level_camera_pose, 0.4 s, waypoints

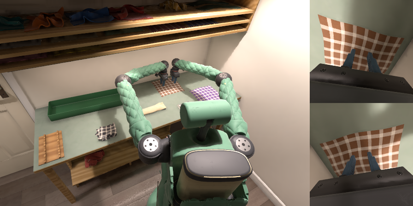R 237 999 1430, 1 100 0, 43 0 -90, 36. L 117 998 1375, 0 100 -1, -43 0 90, 36. Base. Camera 1045, 3 68 74, 100 -4 0
R559750608501600500543500410036 L529749594500600499457500590036 B500500500

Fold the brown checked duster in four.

R559758608 L529758594
